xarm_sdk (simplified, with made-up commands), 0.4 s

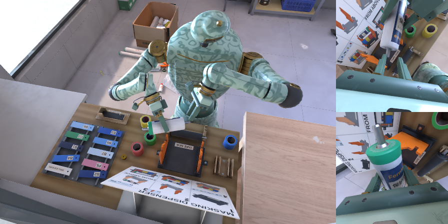R 546 -96 202, 52 52 -68, -65 -28 -71, 56. L 477 1 226, 45 -33 -83, -87 -37 -33, 30. Base. Camera 967 43 956, -55 -16 -82, -24 97 -3
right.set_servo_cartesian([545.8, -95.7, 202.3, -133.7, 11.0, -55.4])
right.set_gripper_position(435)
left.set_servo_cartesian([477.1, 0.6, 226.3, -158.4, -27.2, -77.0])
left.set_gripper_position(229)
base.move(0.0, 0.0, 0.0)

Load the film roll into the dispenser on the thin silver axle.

right.set_servo_cartesian([591.5, -46.6, 181.5, -130.9, 9.7, -69.0])
right.set_gripper_position(358)
left.set_servo_cartesian([468.1, 38.0, 155.1, -168.5, -27.6, -82.7])
base.move(0.0, 0.2, 0.0)
